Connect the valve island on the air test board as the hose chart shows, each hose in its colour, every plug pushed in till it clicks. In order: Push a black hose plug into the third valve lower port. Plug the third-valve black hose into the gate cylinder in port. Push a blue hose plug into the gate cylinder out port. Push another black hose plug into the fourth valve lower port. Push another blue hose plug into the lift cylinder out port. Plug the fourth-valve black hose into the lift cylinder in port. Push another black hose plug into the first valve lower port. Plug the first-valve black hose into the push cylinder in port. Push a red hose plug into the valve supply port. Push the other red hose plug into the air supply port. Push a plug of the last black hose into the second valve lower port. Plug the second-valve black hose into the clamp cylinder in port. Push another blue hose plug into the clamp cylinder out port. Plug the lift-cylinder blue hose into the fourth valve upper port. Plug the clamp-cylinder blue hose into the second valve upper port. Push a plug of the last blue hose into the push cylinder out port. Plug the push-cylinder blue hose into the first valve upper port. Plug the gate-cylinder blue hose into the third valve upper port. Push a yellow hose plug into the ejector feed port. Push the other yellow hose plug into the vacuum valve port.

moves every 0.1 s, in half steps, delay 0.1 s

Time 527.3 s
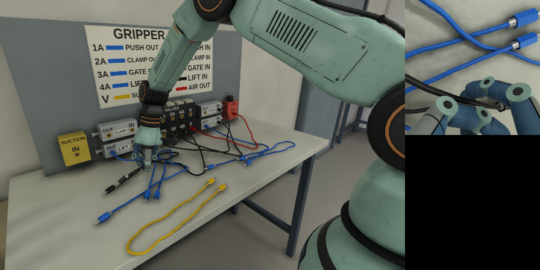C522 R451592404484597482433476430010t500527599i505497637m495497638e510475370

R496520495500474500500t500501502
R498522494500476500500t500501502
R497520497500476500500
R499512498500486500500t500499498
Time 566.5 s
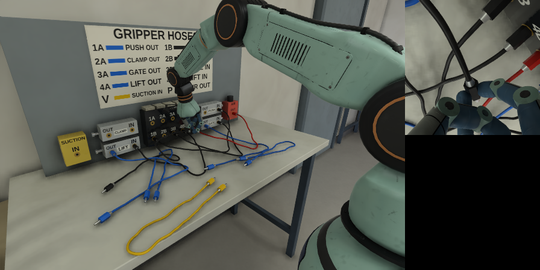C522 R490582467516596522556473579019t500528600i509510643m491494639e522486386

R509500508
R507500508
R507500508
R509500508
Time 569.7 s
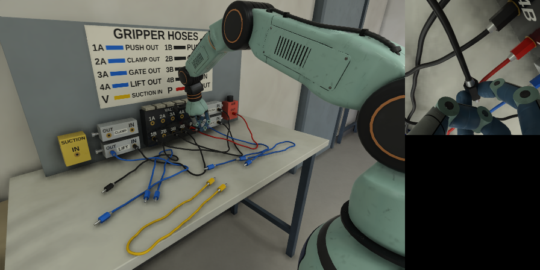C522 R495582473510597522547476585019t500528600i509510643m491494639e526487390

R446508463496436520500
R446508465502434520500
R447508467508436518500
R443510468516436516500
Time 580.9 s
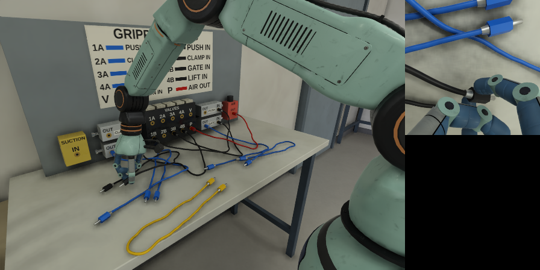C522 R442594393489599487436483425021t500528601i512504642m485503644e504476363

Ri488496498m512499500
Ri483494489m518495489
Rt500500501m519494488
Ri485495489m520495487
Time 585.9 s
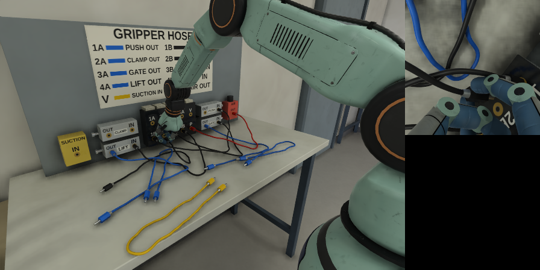C522 R462589457475592531442460571020t500528600i510500643m485501644e519480381

hold
hold
hold
Rt500500502i487498495m513500498
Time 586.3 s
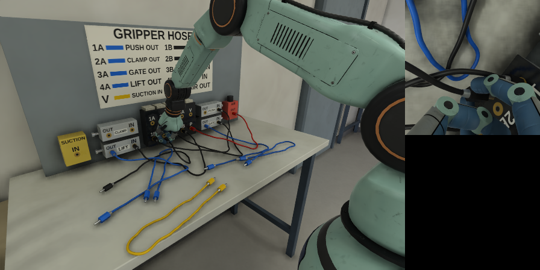C522 R462589457475592531442460571020t500528600i510500643m485501644e519480381

Ri483499493m520496489
hold
Rt500500499i483498492m520496488
Rt500500498m519498490
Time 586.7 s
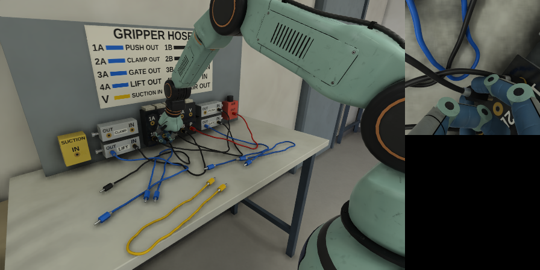C522 R462589457475592531442460571020t500528602i511501644m485499644e519480381

Ri482497491m518500491
hold
hold
hold
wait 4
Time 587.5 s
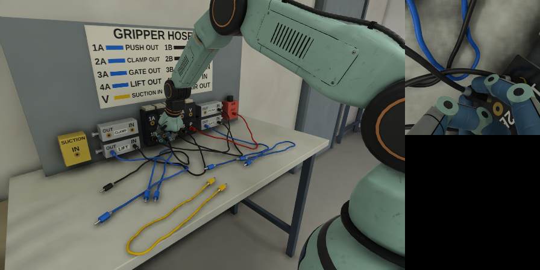C522 R462589457475592531442460571020t500528600i511501645m485499644e519480381

hold
hold
hold
hold
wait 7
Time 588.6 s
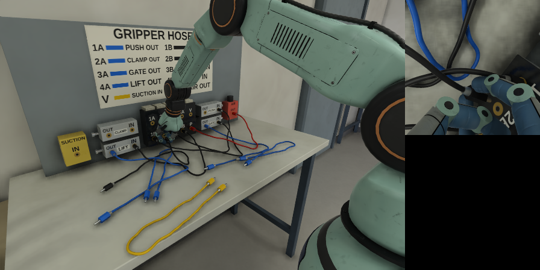C522 R462589457475592531442460571020t500528600i511501645m486499644e519480381

hold
hold
hold
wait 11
R497494509
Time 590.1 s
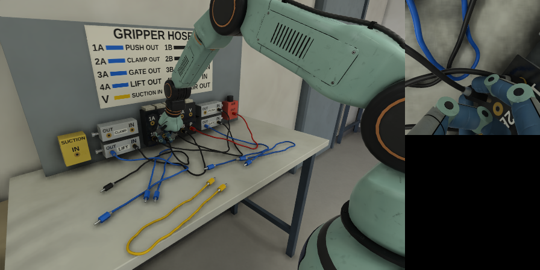C522 R462589457475592531442460571020t500528600i511501645m486499644e519480381

R493488517
R494492519
R495496518
R498498513
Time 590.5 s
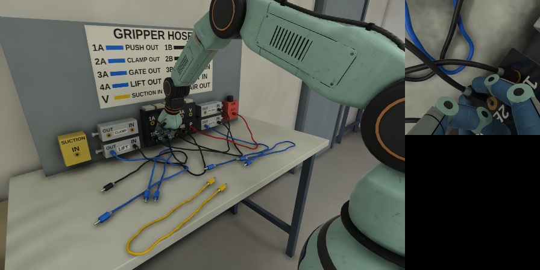C522 R461588461475592531442460571020t500528600i511502645m486499644e519481382

hold
hold
hold
hold
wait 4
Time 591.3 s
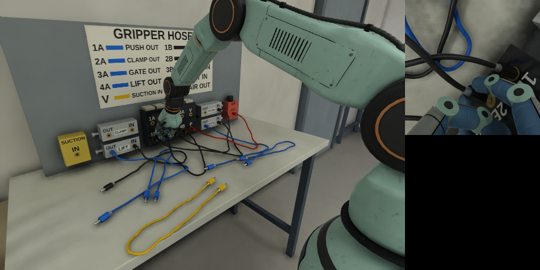C522 R461588462475592531442460571020t500528600i511502645m486499644e519483383

hold
hold
hold
hold
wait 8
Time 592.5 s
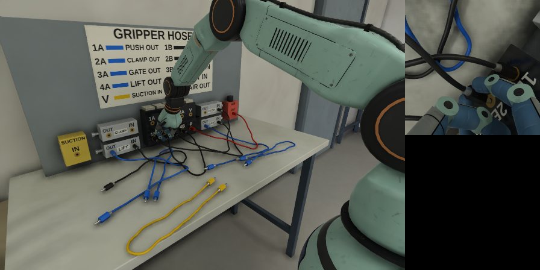C522 R461588462475592531442460571020t500528600i511502645m486499644e519483383

hold
hold
hold
hold
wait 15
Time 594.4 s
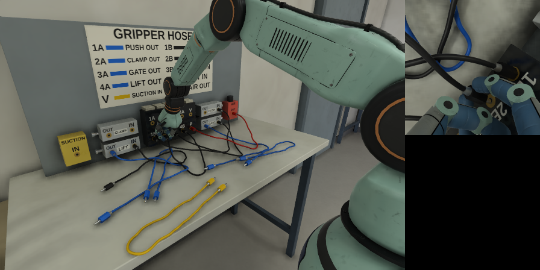C522 R461588462475592531442460571020t500528600i511502645m486499644e519483383

R499502503
R498504507
R498506507
R500504506
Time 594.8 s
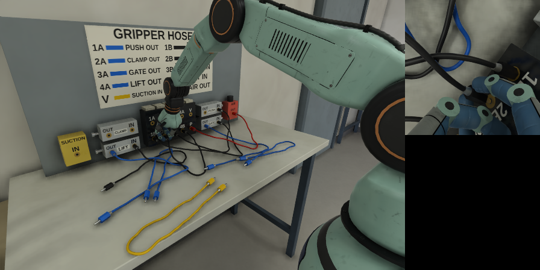C522 R461588463475592531442460571020t500528600i511502645m486499644e519483383

R499502504501500502500
R499502504
R499502504
R499502504
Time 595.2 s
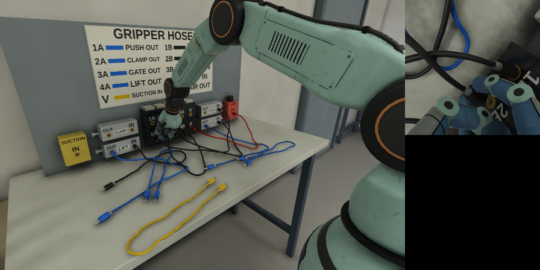C522 R461589464474591531442459571020t500528600i511502645m486499644e519485384

R499502504
R500502506
hold
R499500498
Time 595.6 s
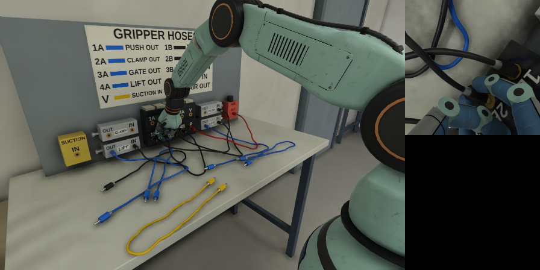C522 R461589465474591531442459571019t500528600i511501645m487498643e519486384

hold
R500500500
hold
hold
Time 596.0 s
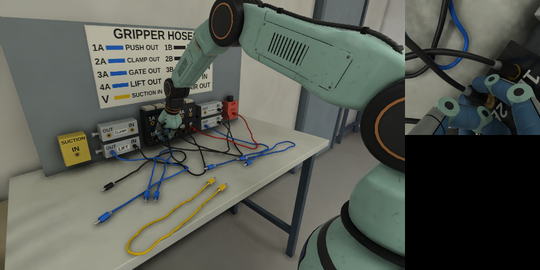C522 R460589464474591532442459571020t500528600i511502645m486499643e519485384

hold
R501500504500492500500
R502500508500482500500
R505496509501478502500
R507494508501476504500
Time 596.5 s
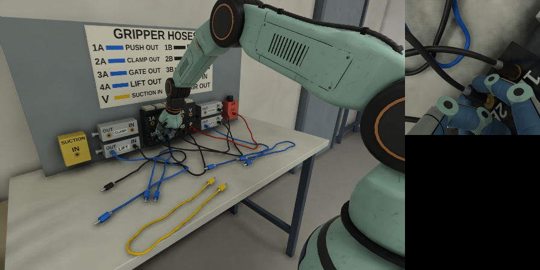C522 R461589465472591530438459567020t500528600i512501645m487498643e519486385

R504496507501484502500
hold
hold
hold
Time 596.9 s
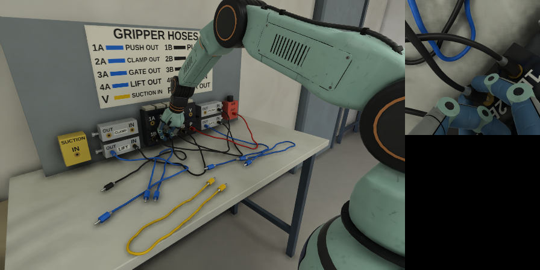C522 R462588466468591527431458559020t500528600i512501645m487498643e521486386

hold
R501500504503496503500
R502500506506494506500
R498498507
R495498510
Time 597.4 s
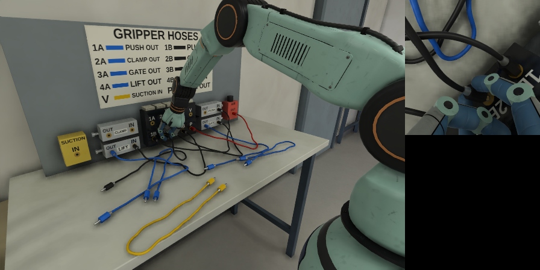C522 R462588466466590528431456557020t500528600i512501645m487498643e522485386

R491498511
R490496514
R490496514
R491498511
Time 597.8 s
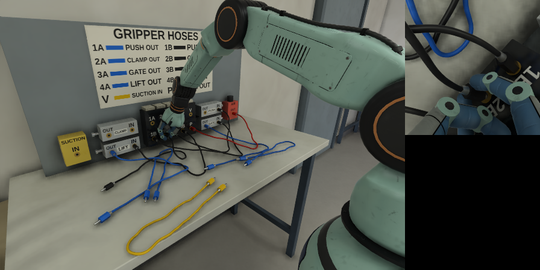C522 R461588468465589528431455557020t500528600i513498644m488496642e522487387

hold
R492498509
R497498503
R500498500
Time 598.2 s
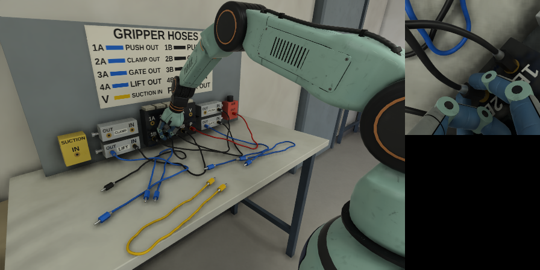C522 R460588468465590528431455557021t500528600i513496644m488494641e521488387

R500500500
hold
R499498503
hold
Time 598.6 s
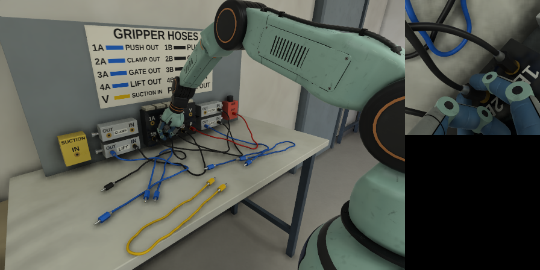C522 R461588468465589528431455556020t500528600i513498645m488495641e521487387

Ri500503498m497504500
Ri508505499m492505499
Ri508505499m492505499
Rt500500501i508505499m492504499
Ri509506500m490506501
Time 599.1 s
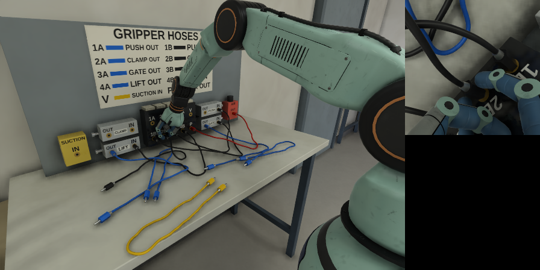C522 R460588468465589528431455556028t500528600i520502643m481500640e522487387

Rt500500501i504505501m491509504
Rt500500501i500502502m490513506
Rt500500501m492515506
Rm493517505
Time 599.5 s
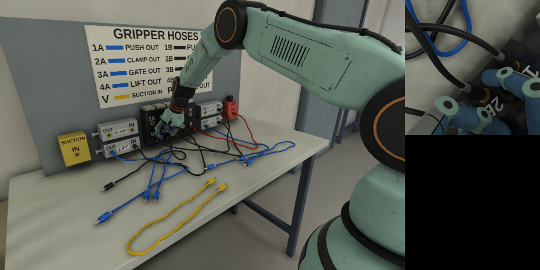C522 R461588468465589528431455557036t500528602i524507645m475503642e522487387

Rm494518505
Rm495518504
Rm496517503
Rm498515501
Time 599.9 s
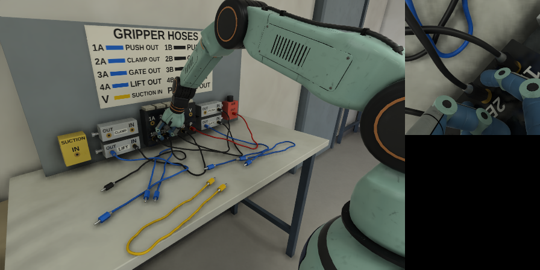C522 R461588467465589529431455557036t500529602i523506645m475507645e522487387

R496498506502498499500m499513500
R503498495502508499500m499511499
R509496482502520499500m499510499
R513498477500524500500m498503499
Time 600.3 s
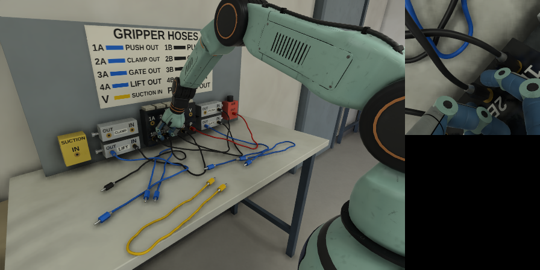C522 R462588466467589531435454560037t500528602i523506645m476514644e522485386

R513498477500522500500i499502500m501495500
R508498487500514500500i498503501m503494502
Ri498504501m504497502
Ri498503501m504499502
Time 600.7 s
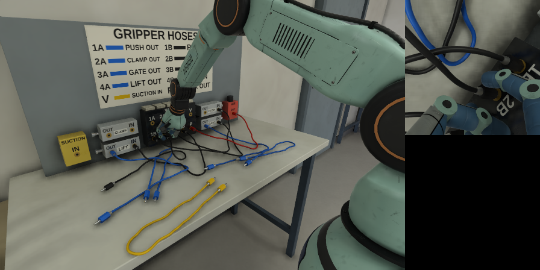C522 R464588463471589536444454569036t500528602i522508645m476511645e521480383

hold
Ri491497501m509496501
Rm509496501
Ri491496500m509496501
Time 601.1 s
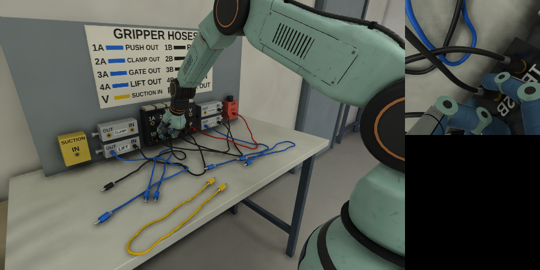C522 R464588463471589535444454569029t500529602i517509647m482510647e521480383

Ri490494498m510495498
Ri489494497m508495498
Ri489495497m507496498
Ri488495496m511495497
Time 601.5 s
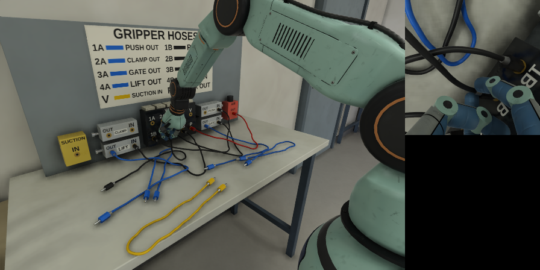C522 R464588463471589535443454569018t500528602i510505647m489505647e521480383

Ri485495494m514495495
Ri482494491m516496493
Rt500500499i480495489m520495490
Rt500500498i480497489m521497489
Ri480498490m521498489
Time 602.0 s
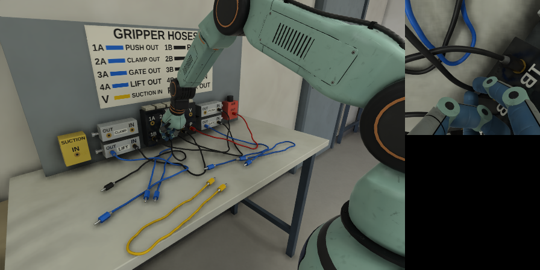C522 R464588463471589535444454569016t500528602i509503648m491503648e521480383

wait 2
R499500504
R497500509
R492498513
R489496516
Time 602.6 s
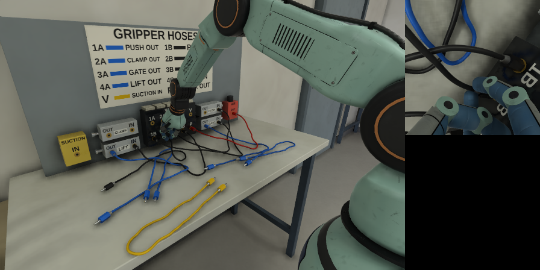C522 R464588463471589535443454569016t500528600i510502648m491502648e521480383

R487496519t500500502i493504496m506503497
R485494520t500499500i491510496m508508496
R485494520m509512496
R486496521t500500499i490511497
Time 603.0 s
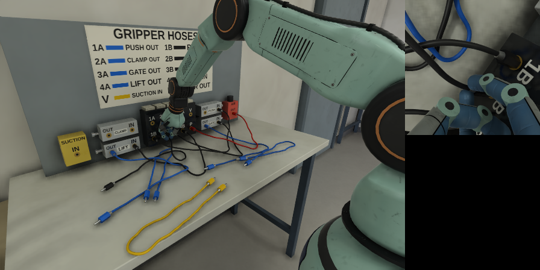C522 R463587465471589534443455569016t500528601i510496645m491497645e520483384

R486498521
R487502517m510511500
R487498513
R485496511
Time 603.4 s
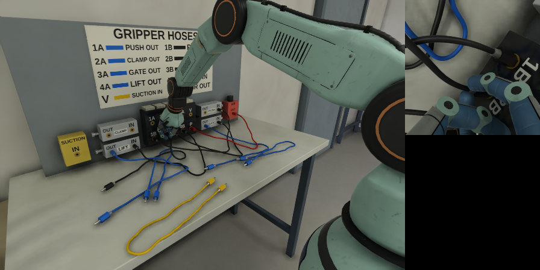C522 R462587466471590534443455569017t500528600i511496643m491497643e520484385

R485494513
R488492514t500500502m504509502
Rm506514503
Rt500500499
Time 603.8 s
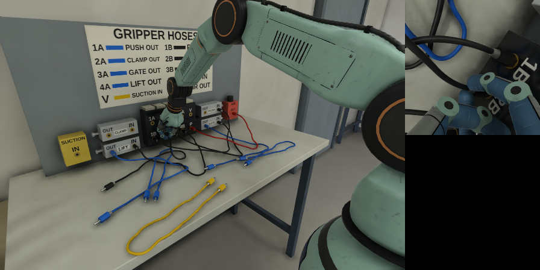C522 R462587466472590534443456569017t500528601i511495643m491496644e520484384

Rm506514504
Rm505515504
R489496512m504516503
R497500503
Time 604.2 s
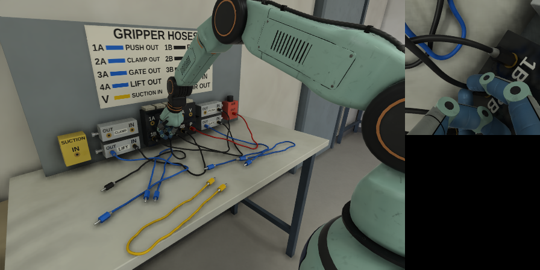C522 R462586466472590534443455569017t500528600i510495643m492495646e520484384

R506504494
R511506490
R511506488t500500502m505503497
R506504494t500500503i490505496m507500495
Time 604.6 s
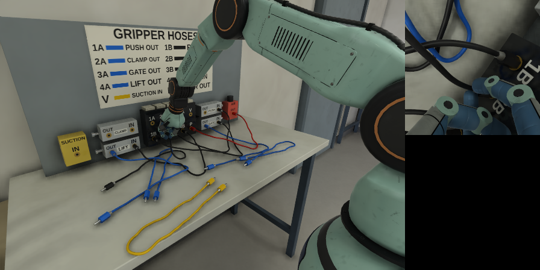C522 R463587464471589535443455569017t500528600i510505645m491505648e521481383

Ri490504495m508496494
Rt500500499i490505496m512492492
Ri490506496m515488489
Ri507504500m500498497
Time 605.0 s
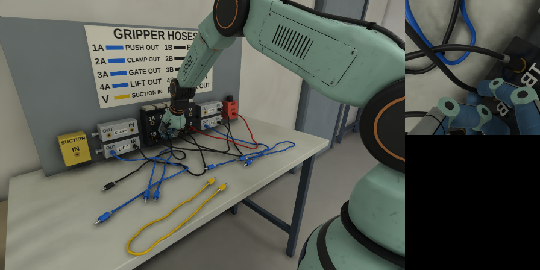C522 R464588463471589535443454569020t500528602i510510645m491507647e521480383

Ri509504499m492506500
Ri509504498m493507499
Rt500500501i508505498m489509502
Ri505502501m493504502
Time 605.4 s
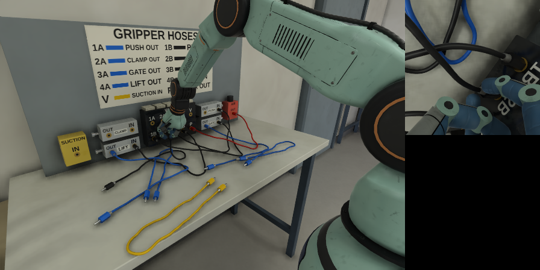C522 R464588464471589535443454569027t500528601i517513644m488509645e521480383

Rt500500502i501499503m495501502
Rt500500501i499497503m498499501
hold
hold
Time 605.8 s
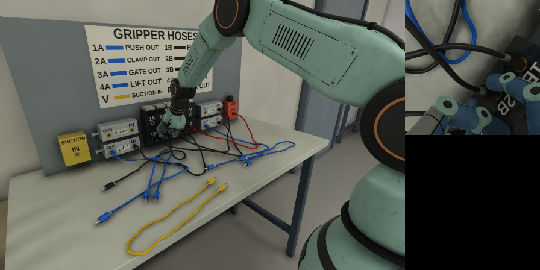C522 R464588464471589535443454569035t500528602i521514646m481512647e521480383

Ri500499500
Ri500499500
hold
hold
R504484473499494496500
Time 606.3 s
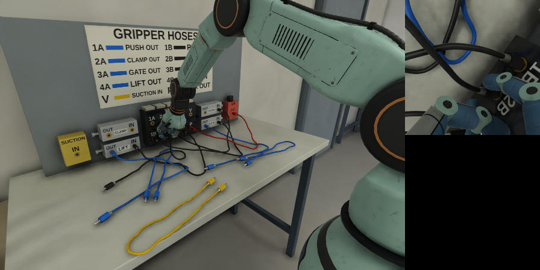C522 R464588463471589535443454569033t500528602i520512646m480512647e521480383

R505468446498484492500
R493462422496462487500
R480466408493440479500
R466476410493428477500
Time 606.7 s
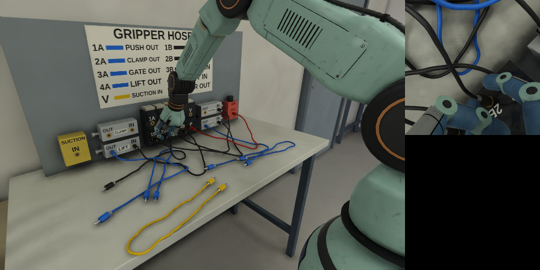C522 R463582450471592528427460556033t500528602i520512646m480512647e522472378

R456488416493420479500
R449496422493418485500
R449500428492418490500
R450500430491416492500
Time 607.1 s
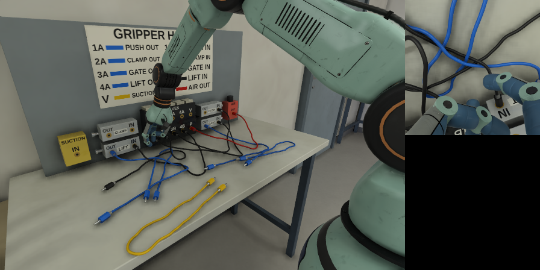C522 R454579432474596507404474505033t500528602i520512646m480512647e518470373

R447500429491416497500
R447500427490418501500
R447502427491418505500
R445504423490420509500
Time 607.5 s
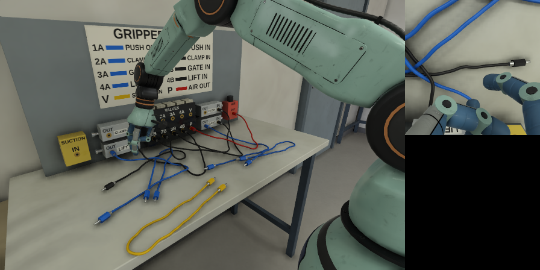C522 R442579415478597486419474448033t500528602i520512646m480512647e511476372

R445506421490428509500
R452512430494450506500
R460514443496472506500
R476510466497488503500
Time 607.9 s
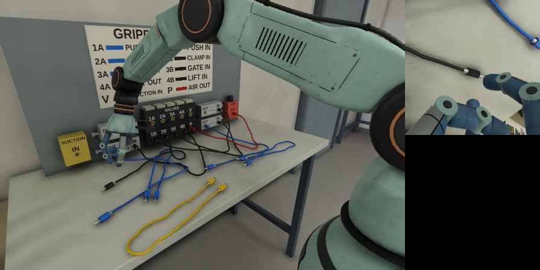C522 R430581399483594472451467419033t500528602i520512646m480512647e503484369

hold
R500500500
hold
R498504501
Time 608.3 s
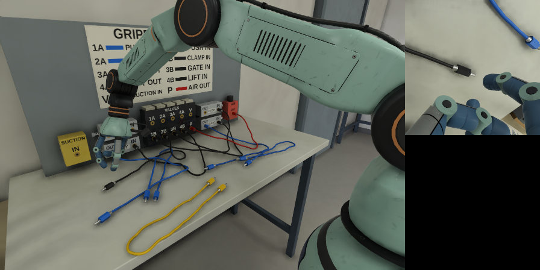C522 R429582396483594470454466418033t500528602i520512646m480512647e501486367

R492528507499502503500
R485554511497504503500
R485566511494504502500
R489562510494504502500
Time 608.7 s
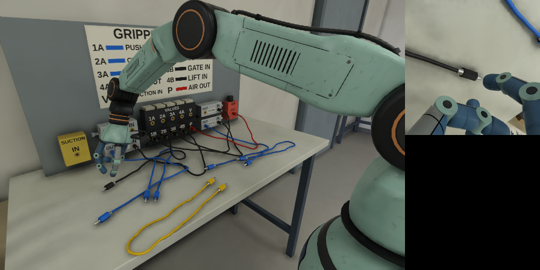C522 R426590398482593469453464419033t500528602i520512646m480512647e500491369

R494550506
R497536503
R498520501
hold
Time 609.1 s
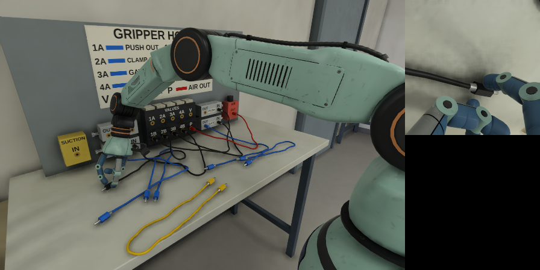C522 R425600399481593467452462421033t500528602i520512646m480512647e498502371

hold
R502500499m499499500
R504498499m499498500
hold
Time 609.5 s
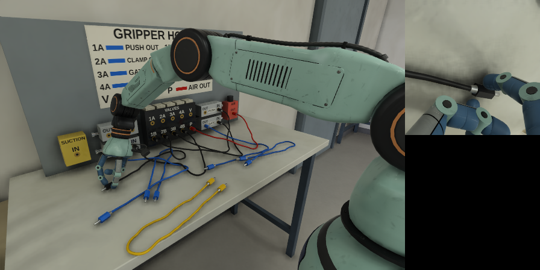C522 R425600399481593468452462421033t500528602i520512646m480512647e498503371

Rm500499500
Rm500501500
hold
Ri494496501m507497501
Ri487492494m514493494
